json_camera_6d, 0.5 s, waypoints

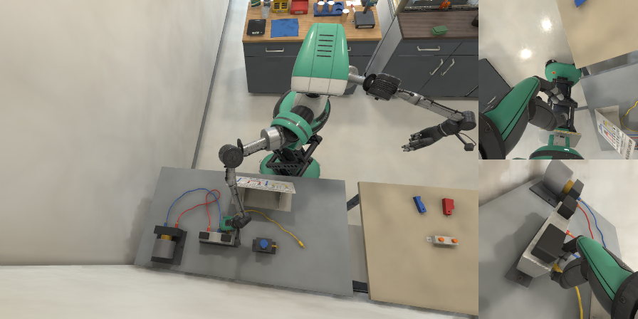R -57 399 1259, 13 50 86, -98 -5 18, 14, tips 16 32 124, 23 62 126, 6 60 125, -10 42 56, -22 41 51. L 785 -59 1048, -85 31 42, -48 -18 -86, 29, tips 15 -25 125, 24 -69 126, 7 -69 126, -10 -40 66, -21 -39 59. Base. Camera 1355, -11 -42 -90
{"right": {"position": [-0.057, 0.399, 1.259], "rotation": [-0.136, 0.865, -0.482, -0.982, -0.051, 0.184], "gripper": 0.014, "thumb": [0.016, 0.032, 0.124], "index": [0.023, 0.062, 0.126], "middle": [0.006, 0.060, 0.125], "ring": [-0.010, 0.042, 0.056], "little": [-0.022, 0.041, 0.051]}, "left": {"position": [0.785, -0.059, 1.048], "rotation": [0.194, 0.932, -0.306, -0.483, -0.181, -0.857], "gripper": 0.029, "thumb": [0.015, -0.025, 0.125], "index": [0.024, -0.069, 0.126], "middle": [0.007, -0.069, 0.126], "ring": [-0.010, -0.040, 0.066], "little": [-0.021, -0.039, 0.059]}, "base": [0.000, 0.000, 0.000]}

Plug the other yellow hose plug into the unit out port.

{"right": {"position": [-0.033, 0.353, 1.201], "rotation": [-0.136, 0.866, -0.482, -0.982, -0.052, 0.184], "gripper": 0.030, "thumb": [0.015, 0.024, 0.124], "index": [0.023, 0.070, 0.126], "middle": [0.006, 0.070, 0.125], "ring": [-0.010, 0.040, 0.064], "little": [-0.022, 0.040, 0.057]}, "left": {"position": [0.785, -0.059, 1.048], "rotation": [0.194, 0.932, -0.306, -0.483, -0.181, -0.857], "gripper": 0.029, "thumb": [0.015, -0.025, 0.125], "index": [0.024, -0.069, 0.126], "middle": [0.007, -0.069, 0.126], "ring": [-0.010, -0.040, 0.065], "little": [-0.021, -0.039, 0.059]}, "base": [0.000, 0.000, 0.001]}
